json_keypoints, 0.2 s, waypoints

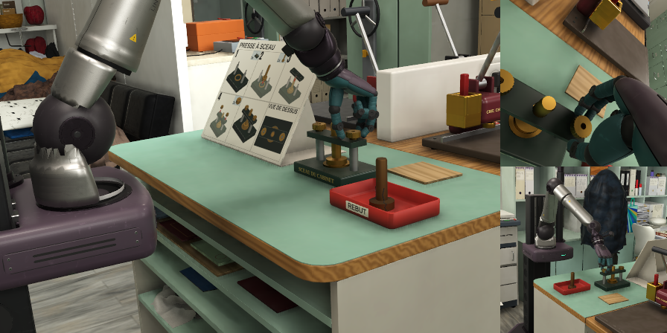R 609 121 107, -2 -1 -100, 100 4 -2, 32, tips 15 23 125, 24 69 126, 6 70 126, -10 41 64, -21 39 58. Camera -53 -908 382, 38 89 -27, 91 -41 -7
{"arm": {"points": [611.9, 122.2, 227.2, 583.2, 119.6, 107.9, 634.8, 121.4, 106.7], "thumb": [15.2, 23.2, 124.6], "index": [24.1, 69.4, 125.5], "middle": [6.3, 70.3, 125.7], "ring": [-9.7, 40.9, 64.0], "little": [-21.2, 39.5, 57.8]}}

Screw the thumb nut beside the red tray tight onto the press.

{"arm": {"points": [612.2, 121.4, 228.7, 588.6, 107.3, 109.1, 633.6, 132.2, 108.3], "thumb": [15.0, 22.9, 124.6], "index": [24.1, 68.7, 125.4], "middle": [6.3, 70.0, 125.6], "ring": [-9.8, 40.6, 65.3], "little": [-21.0, 39.5, 59.3]}}
